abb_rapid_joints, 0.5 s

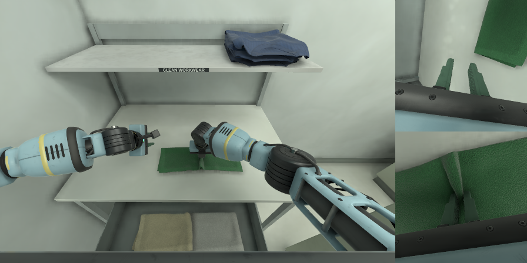R joints 81 1 -86 50 61 -71 53, 586 -20 819, 19 -1 -98, 0 -100 1, 12. L joints 88 51 -90 113 33 -58 -13, 562 202 973, 71 -14 -69, -70 -3 -71, 28. Torso joints 488. Base. Head 0 43. Camera 135 0 1416, 73 0 -68, 0 -100 0
T_ROB_R: MoveAbsJ [81.5,1.4,-86.5,50.2,61.2,-71.1,52.5], vmax, fine, tool0;
T_ROB_R: g_MoveTo 11.7;
T_ROB_L: MoveAbsJ [88.2,50.6,-89.8,113.2,33.0,-58.2,-12.8], vmax, fine, tool0;
T_ROB_L: g_MoveTo 28.1;
Set_torso [487.6];
Set_base [0.0,0.0,0.0];
Set_head [0.0,42.9];

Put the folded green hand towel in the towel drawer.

T_ROB_R: MoveAbsJ [81.9,2.4,-86.2,52.5,61.1,-72.1,53.1], vmax, fine, tool0;
T_ROB_R: g_MoveTo 5.9;
T_ROB_L: MoveAbsJ [88.3,50.6,-89.8,113.3,33.0,-58.3,-12.8], vmax, fine, tool0;
